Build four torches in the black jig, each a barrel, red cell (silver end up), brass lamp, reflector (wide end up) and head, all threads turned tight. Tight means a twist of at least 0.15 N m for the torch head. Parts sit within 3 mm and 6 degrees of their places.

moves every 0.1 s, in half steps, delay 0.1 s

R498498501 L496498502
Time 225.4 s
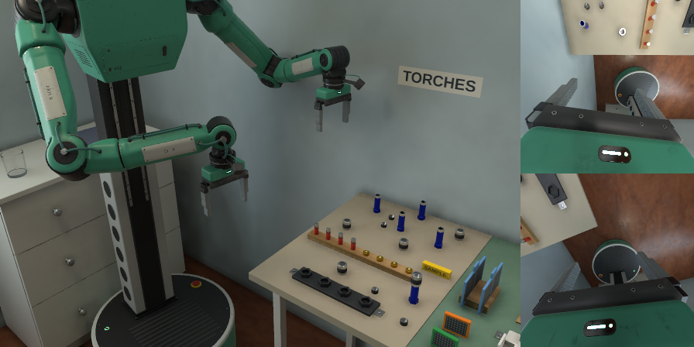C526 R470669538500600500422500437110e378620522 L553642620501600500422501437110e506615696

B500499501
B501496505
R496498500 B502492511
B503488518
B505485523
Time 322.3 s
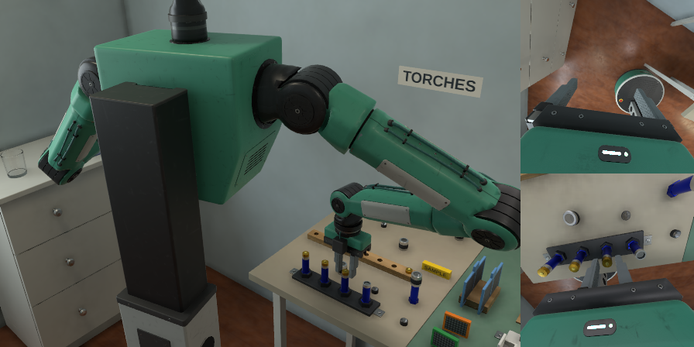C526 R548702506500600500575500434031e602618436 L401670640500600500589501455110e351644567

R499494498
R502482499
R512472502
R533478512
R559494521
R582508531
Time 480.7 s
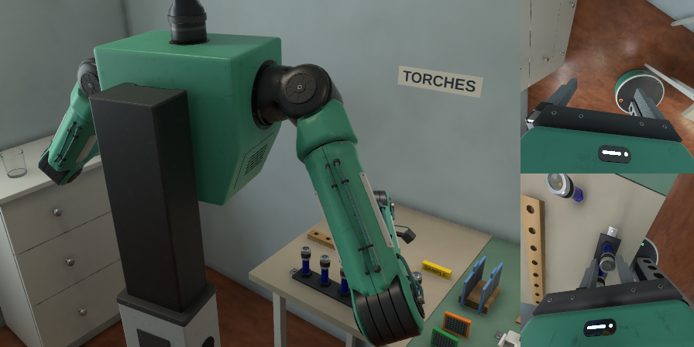C526 R559701496500600500500500400034e557636404 L401670640500600500589501455110e351644567

R499498498500376500500
R500498500501376502500
R500498500501376502500
R499498498500376500500
R499498498500376500500
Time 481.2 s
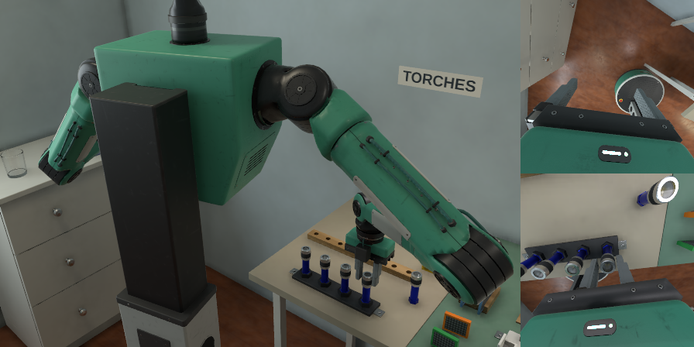C526 R560701496500600500585500447034e582621409 L401670640500600500589501455110e351644567

R499498498500378500500
R499498498500378500500
R499500498501376502500
R499500498501376502500
R499498498500376500500
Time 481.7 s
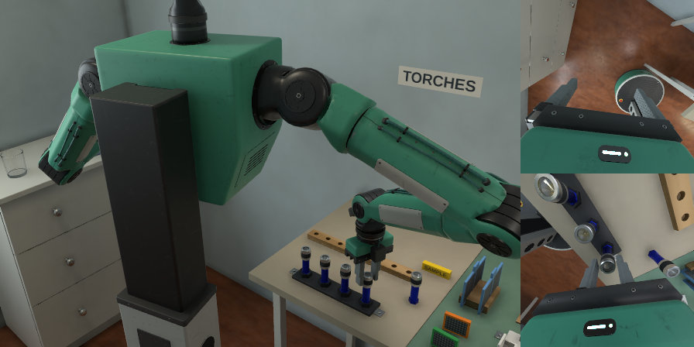C526 R560701496500600500578500563034e600607421 L401670640500600500589501455110e351644567

R499498498500376500500
R500498500500376500500
R499500498502376499500
R499498498502394499487
R499498498500476500500
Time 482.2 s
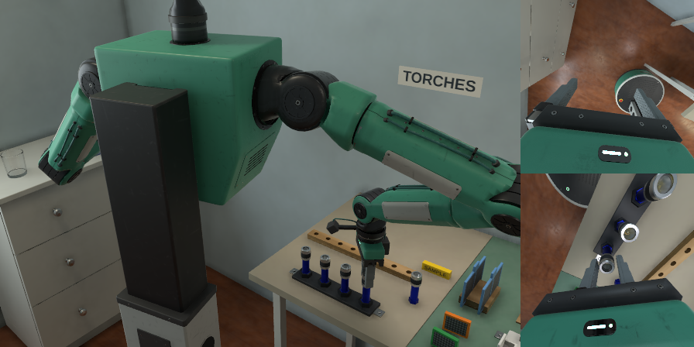C526 R560701496500600500489500599034e604604426 L401670640500600500589501455110e351644567

R499498498500566500500e488512488
R499500498500614500500
R497500499500624500500
R500500500500626500500
R500500500500626500500
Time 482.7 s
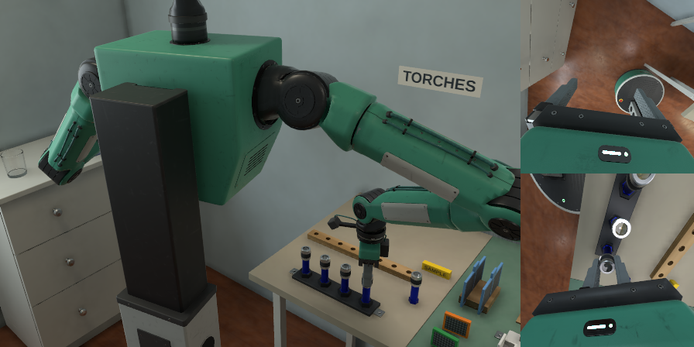C526 R560701496500600499544500590026e601607423 L401670640500600500589501455110e351644567

R499500498502624499500
R499498498502624499500e465526469
R499498498500624500500
R500500500500624500500
R497500499500624500500e433552459
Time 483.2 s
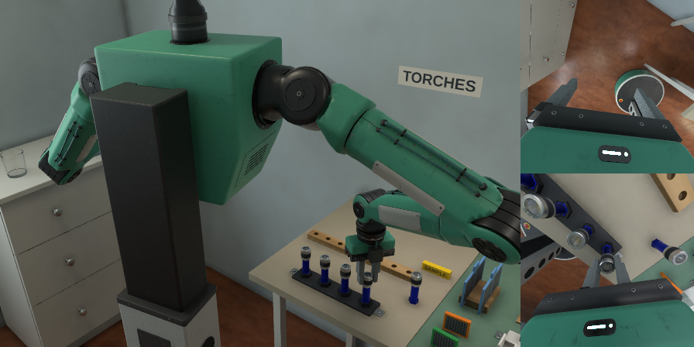C526 R560701496500600499600500499026e591614415 L401670640500600500589501455110e351644567

R497500499502624499500
R499500498502624499500
R500500500501624502500
R500500500501624502500
R498500501500624500500
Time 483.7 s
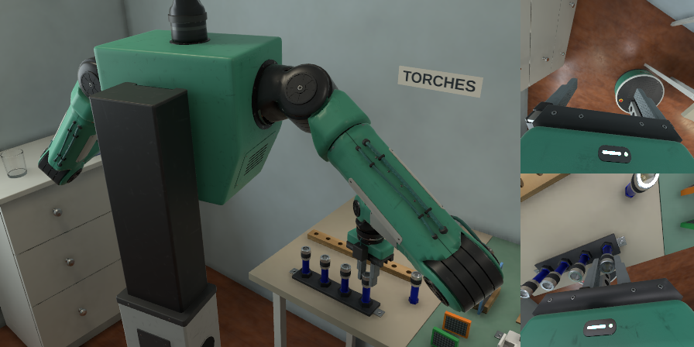C526 R560701496499600500542500409026e566631405 L401670640500600500589501455110e351644567

R497500499500624500500
R497498499500622500500
R497498499502624499500
R498500501500624500500e363562540
R498500501500624500500
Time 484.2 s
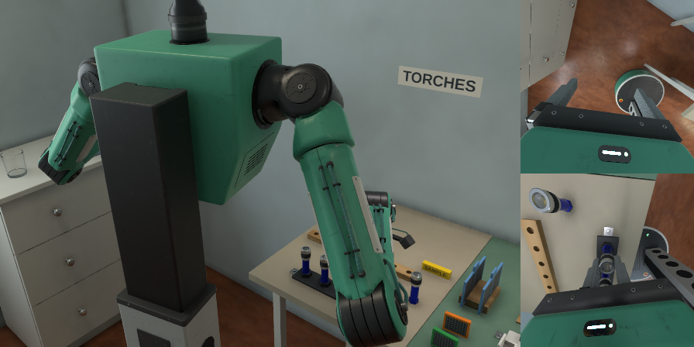C526 R560701496500600500446500416026e536646406 L401670640500600500589501455110e351644567

R498500501500624500500e368552568
R498500501500622500500
R500500500501614502500e385536587
R498500501501574502500
hold
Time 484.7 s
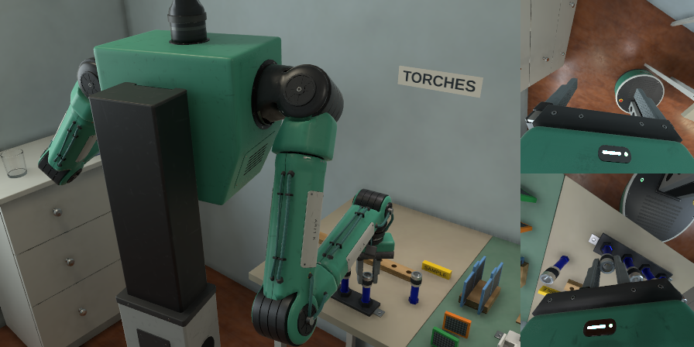C526 R560701496500600500401501511026e503658424 L401670640500600500589500455110e351644567

hold
hold
R500498500501448502510e555490460
R501498502500398500508
R502498499500374500500e635462413
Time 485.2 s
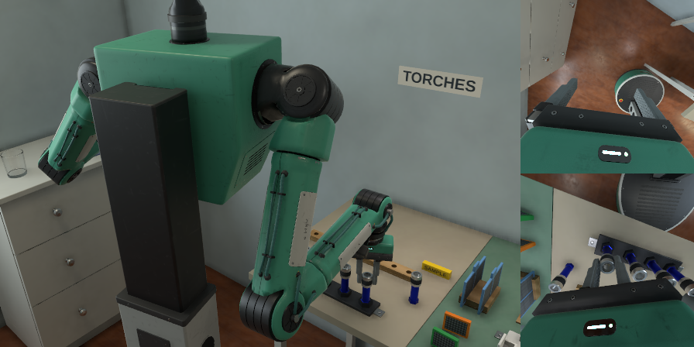C526 R559701496501600499400501501036e508657419 L401670640500600500589500455110e351644567

R502500499501374502500
R500500500501374502500e647446436
R500500500501374502500
R500498500501374502500
R500498500501374502500e644428481
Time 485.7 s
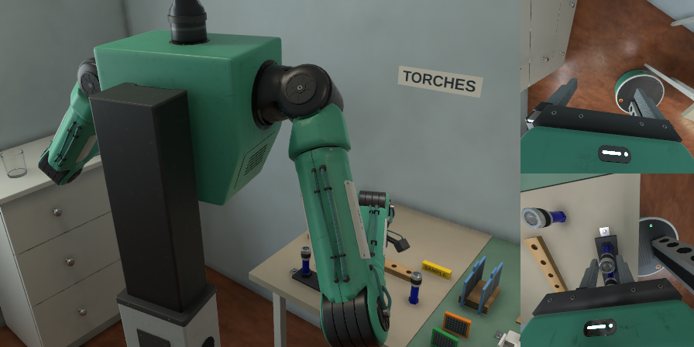C526 R560701496500600499456500410034e545643405 L401670640500600500589501455110e351644567

R499498498501376502500
R499500498501376502500
R499500498503376501500
R499498498502376499500
R499498498500376500500
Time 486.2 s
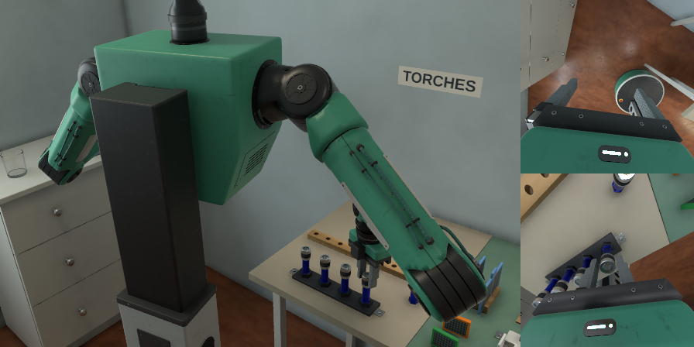C526 R560701496500600500553500415034e572627406 L401670640500600500589501455110e351644567

R499498498500376500500
R501498497500376500500
R499498498500378500500
R499498498500376500500
R499498498500376500500
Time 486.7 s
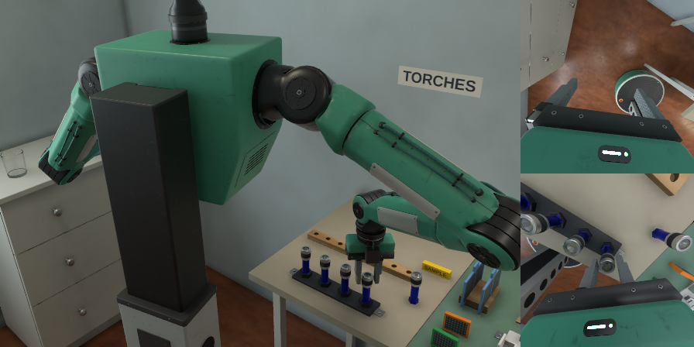C526 R560701496500600500597500522034e596610419 L401670640500600500589501455110e351644567

R499498498500376500500
R499500498500378500500
R500500500500376500500
R500498500500376500500
R499498498500376500500
